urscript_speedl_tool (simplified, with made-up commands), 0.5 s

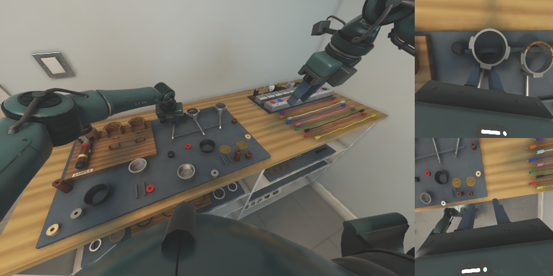R 256 191 355, -13 95 27, 90 0 44, 39. L -167 420 553, -6 90 43, 99 0 14, 20. Base. Camera 458, 0 70 72, 100 0 0

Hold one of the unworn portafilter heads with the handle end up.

right: speedl(in_tool([-0.003, -0.124, 0.103, 0.20, 0.09, -0.49]), a=5)
right: rq_move(164)
left: speedl(in_tool([0.001, -0.008, -0.119, -0.10, -0.21, -0.27]), a=5)
left: rq_move(255)
set_base([0.000, 0.000, 0.000])
